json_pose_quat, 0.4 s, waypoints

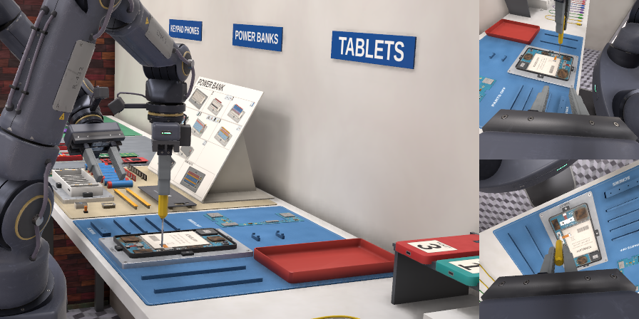R 362 -21 987, 0 0 -100, 29 96 0, 15. L 316 186 972, 15 -76 -63, -98 -19 0, 40. Base. Camera -86 -1355 1301, 40 90 -18, 92 -40 4
{"right": {"position": [0.362, -0.021, 0.987], "rotation": [0.002, -0.145, -0.989, 0.002], "gripper": 0.015}, "left": {"position": [0.316, 0.186, 0.972], "rotation": [0.273, 0.696, -0.576, 0.332], "gripper": 0.040}, "base": [0.000, 0.000, 0.000]}

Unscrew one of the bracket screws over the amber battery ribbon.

{"right": {"position": [0.361, -0.021, 0.984], "rotation": [0.001, -0.388, -0.922, 0.000], "gripper": 0.000}}
